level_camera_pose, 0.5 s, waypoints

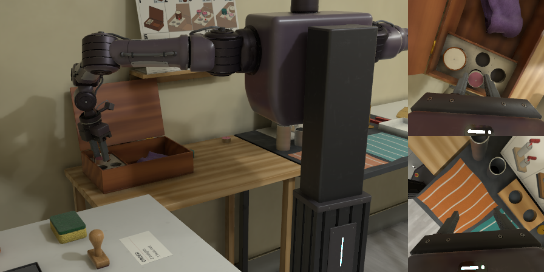R 518 463 1738, -21 98 1, 7 0 100, 81. L -348 534 1468, 13 98 16, 76 0 -65, 37. Camera 1426, 0 30 95, 100 1 0
R629616684479598501507500600081 L413633617513598516576500435037

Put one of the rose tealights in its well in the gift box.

R629616685479598501507500600081 L413637617513598516576500435035
